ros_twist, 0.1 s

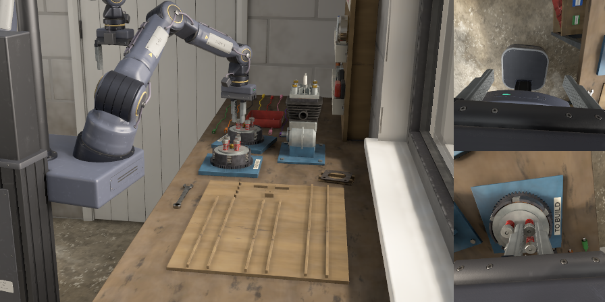R 598 -353 96, 0 0 -100, 9 100 0, 18. L 377 -20 291, 0 0 -100, 0 -100 0, 110. Base. Camera -1390 -1011 668, 90 32 -31, 33 -94 0

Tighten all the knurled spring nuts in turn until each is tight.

right_twist: {linear: {x: 0.000, y: 0.000, z: 0.000}, angular: {x: 0.00, y: 0.00, z: 0.00}}
right_gripper: {position: 0.033}
left_twist: {linear: {x: 0.000, y: 0.000, z: 0.000}, angular: {x: 0.00, y: 0.00, z: 0.00}}
left_gripper: {position: 0.110}
cmd_vel: {linear: {x: 0.000, y: 0.000}, angular: {z: 0.00}}
